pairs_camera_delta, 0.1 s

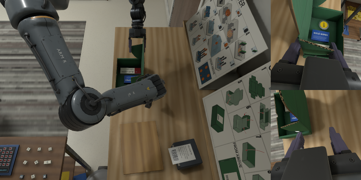R 76 -38 986, 3 -14 99, 100 1 -2, 64. L 10 -230 1163, -1 99 17, -100 -1 -1, 69. Base. Camera 1831, 1 -51 -86

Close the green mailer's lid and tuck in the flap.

R: position x=+16 y=-46 z=-10 rotation rx=-5.8 ry=+1.4 rz=-0.5 | L: position x=+0 y=-1 z=+0 rotation rx=+0.1 ry=+0.0 rz=+0.0 grip=-10 | base forward=+0 left=+0 turn_left=+0.0
